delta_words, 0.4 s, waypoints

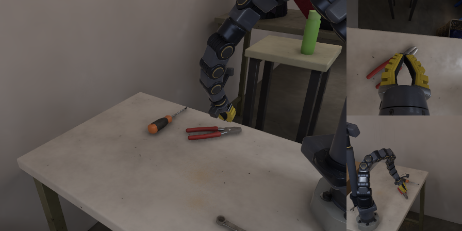R 154 463 793, 35 82 44, 80 -2 -60, 0. Camera 526, -1 50 87, 100 1 0

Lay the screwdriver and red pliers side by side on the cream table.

R left 24 up 13 near 4 tipnear 1 cw 26 tipleft 1 open 72
